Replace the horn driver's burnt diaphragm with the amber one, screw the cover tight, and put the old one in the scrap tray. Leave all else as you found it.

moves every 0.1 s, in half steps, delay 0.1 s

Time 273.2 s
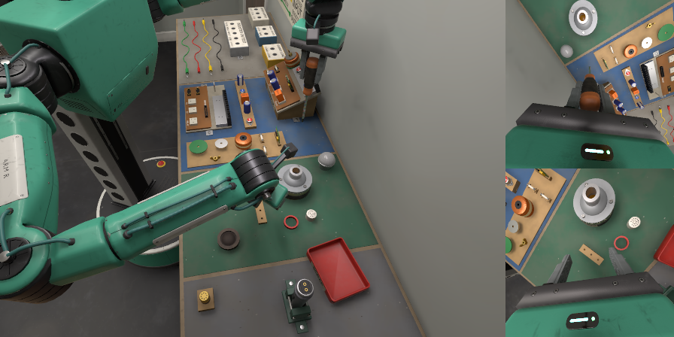C552 R509648346514592536580511441074e417603286 L539603406500600500413500550029e513568494

R413534428459534523500e463484485 L499514518
R428552441467528516500e467498488
R449552459477520512500
R470540478486512507500
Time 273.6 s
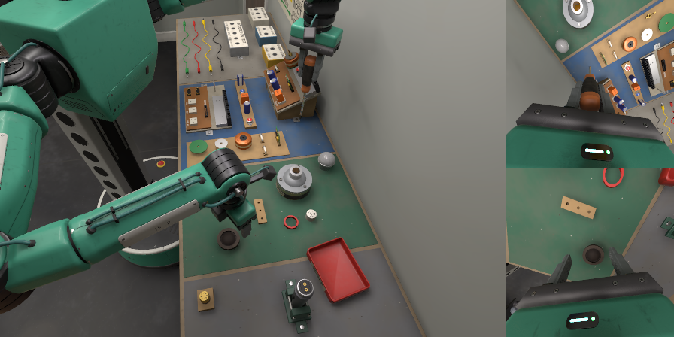C552 R491655330503600506561503421074e407599282 L539606411499600500414500551029e514569499

R487520493
R496506500
hold
hold
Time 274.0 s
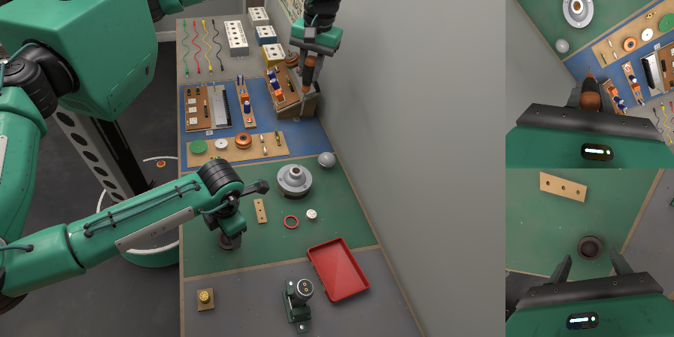C552 R488661327500600501557500418074e406600281 L539606411500600500414500551029e514569499

R498498502498500500500
hold
hold
L498498502
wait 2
R498508502500500500497
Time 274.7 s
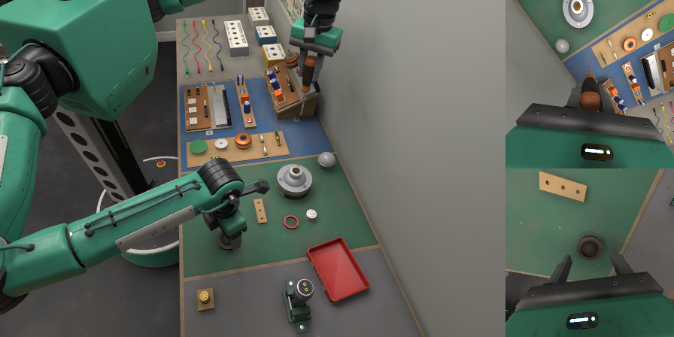C552 R488661327500600500557500418074e406600282 L539606411500600500414500551029e514569499

R498520502500500500496
R500526502500500500497
R500526502
R498524502
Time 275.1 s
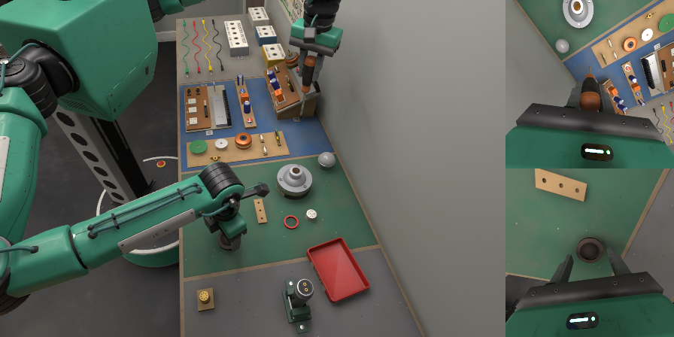C552 R488665327500600500557500418068e406601282 L539606411500600500414500551029e514569499

R498516502
R500506502
hold
R498498502
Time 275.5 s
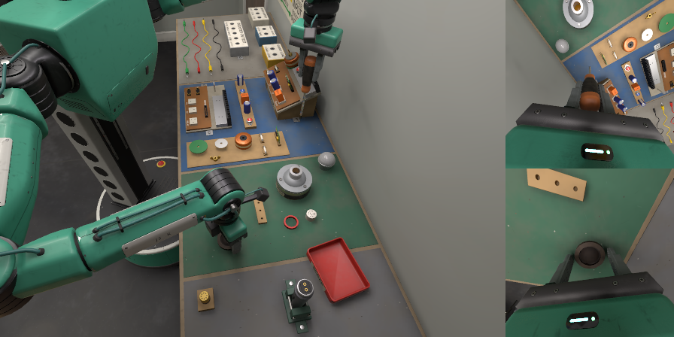C552 R488669327500600500557500418068e406603282 L539606411500600500414500551029e514569499

R498498502500500500497
hold
R498498502500500500497
hold
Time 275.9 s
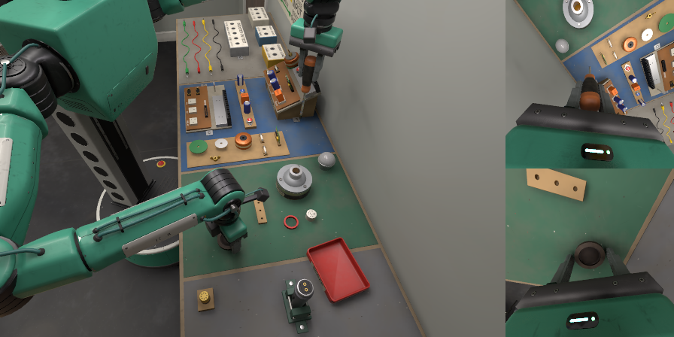C552 R488669327500600500557500418065e406603282 L539606411500600500414500551029e514569499

R498498502500500500497
hold
R498498502500500500497
hold
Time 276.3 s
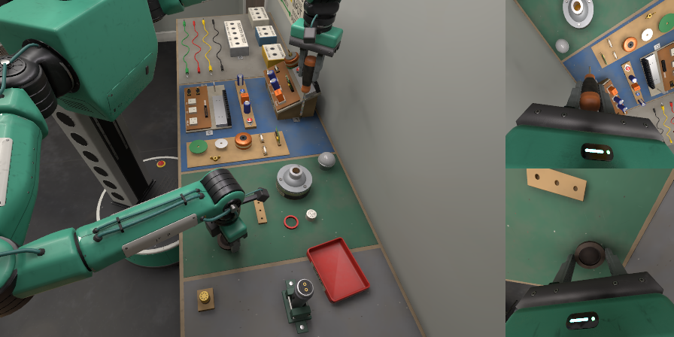C552 R488669327500600500557500418057e406603282 L539606411500600500414500551029e514569499

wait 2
R500478502
R502456500
R514432497500504500500
R532420492500510500500
